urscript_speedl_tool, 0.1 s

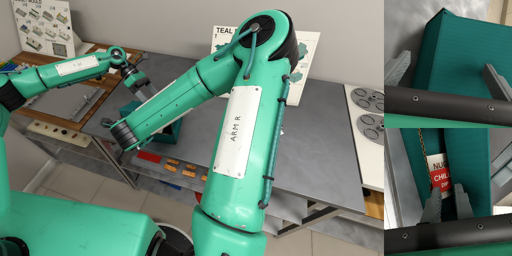R -188 560 426, -3 74 67, 12 -66 74, 21. L -175 552 555, 61 65 -45, -11 -49 -87, 110. Base. Camera 1521, -3 80 59, 100 3 0

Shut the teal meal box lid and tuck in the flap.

speedl(in_tool([0.000, -0.025, -0.010, 0.00, 0.00, 0.00]), a=5) # right
rq_move(204) # right
speedl(in_tool([-0.009, 0.005, 0.013, 0.00, 0.00, 0.00]), a=5) # left
rq_move(0) # left
set_base([0.000, 0.000, 0.00])
